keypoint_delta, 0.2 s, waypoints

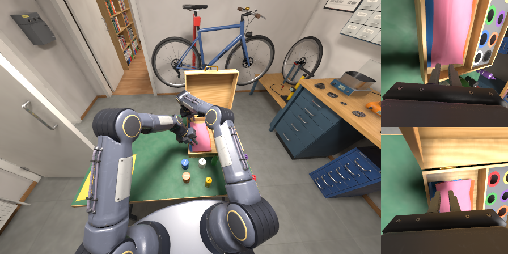R 12 653 653, 24 96 14, 97 -25 6, 19. L 23 654 451, 50 87 4, 86 -50 5, 19. Base. Head -12 48. Camera 1597, 0 75 67, 100 0 0

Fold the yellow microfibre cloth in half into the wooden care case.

R495471499495501499496503498 L491472500497502496496501497 B500500500
